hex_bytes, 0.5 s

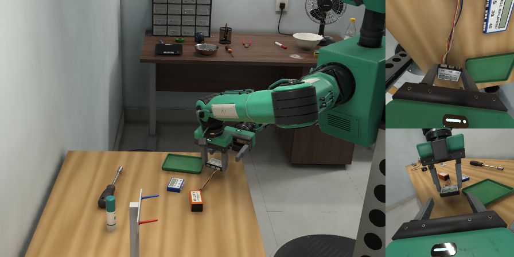R 133 771 1483, -49 20 -85, -86 2 50, 84. L 97 774 1419, 10 98 15, -86 1 51, 59. Camera 821, 1 42 91, 100 -3 0

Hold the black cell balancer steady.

7F67F28AD7FB7DE7ED3C87FF8018008008008008CE
